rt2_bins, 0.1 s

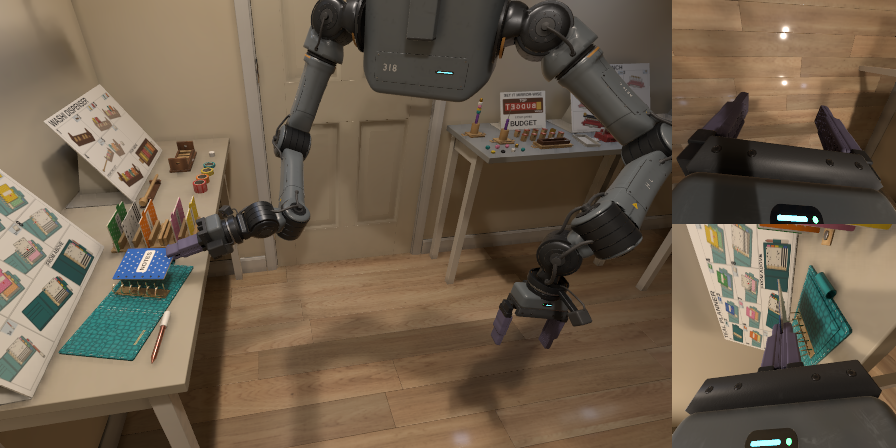R 593 -387 849, 67 -71 -22, -31 0 -95, 2. L 413 356 746, 15 -5 -99, 42 -90 11, 94. Base. Camera 1033 215 1361, -76 -35 -55, -42 91 1

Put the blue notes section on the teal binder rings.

0 128 128 128 128 128 127 255 128 128 128 128 128 128 0 128 128 128
